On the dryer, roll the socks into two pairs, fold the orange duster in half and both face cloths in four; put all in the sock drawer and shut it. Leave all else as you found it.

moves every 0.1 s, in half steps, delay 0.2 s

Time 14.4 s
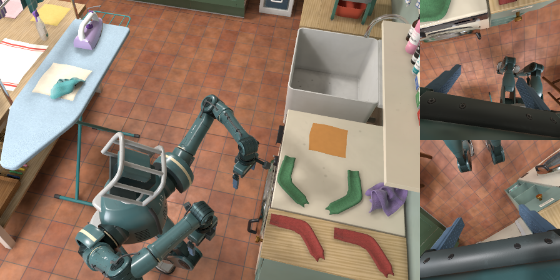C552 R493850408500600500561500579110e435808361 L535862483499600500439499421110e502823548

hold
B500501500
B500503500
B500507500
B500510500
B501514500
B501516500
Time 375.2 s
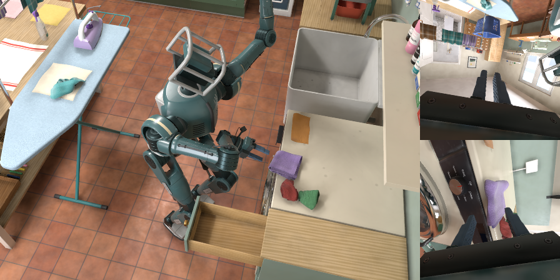C552 R565891533591537479536407492054e516827483 L506760674406521474526498403018e566819660

L500516534529518493500
L502518538532518494500
L505516540534518494500
L507514539533518492500
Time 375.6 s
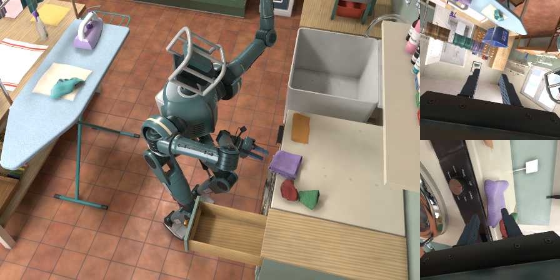C552 R565891533591537479536407492044e516827483 L506763680405528489516516402040e567818660

L511512539533518490500
L515510541533518488500
L517510540531518486500
L519508540531518486500
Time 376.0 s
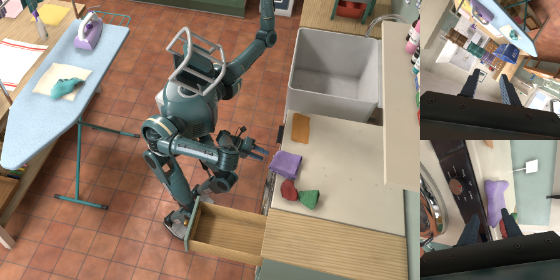C552 R565891533591537479536407492044e516827483 L508766689406534510505539408040e567819660

L521506538533518486500
L525504537533518486500
L527502537530518484500
L531500537528518485500
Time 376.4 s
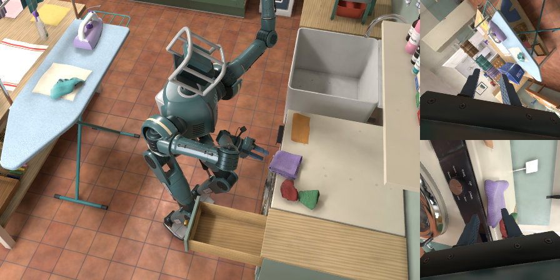C552 R565891533591537479536407492044e516827483 L512767697413538530498560420040e568819659

L534496532528518483500
L538494532528518483500
L540494530528518483500
L541494527528520481500
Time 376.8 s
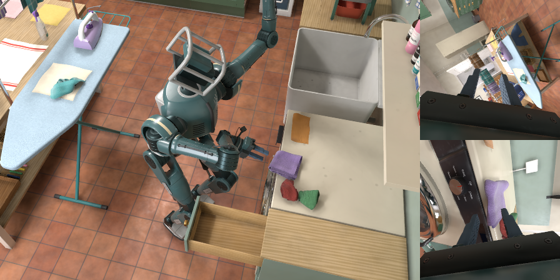C552 R565891533591537479536407492044e516827483 L519767705423539550497576435040e569818658

R502496496504504500500 L543492525528520481500
R503488492510508499500 L547488523526520481500
R504480485514514498500 L551484520524520479500
R506476479518520498500 L554482518524522479500
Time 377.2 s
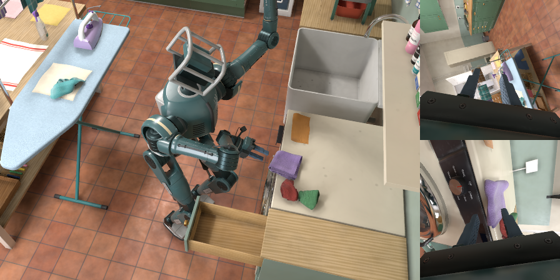C552 R565891532590537478535407489044e516827482 L528765711436536568500588452040e569819657

R505472473522522495500e489496479 L558480511526522479500
R504470467524524495500e487486479 L559480507524522479500
R502470466524524495500e488472485 L561480501522524479500
R500472464524524495500e486466486 L564476496522526479500
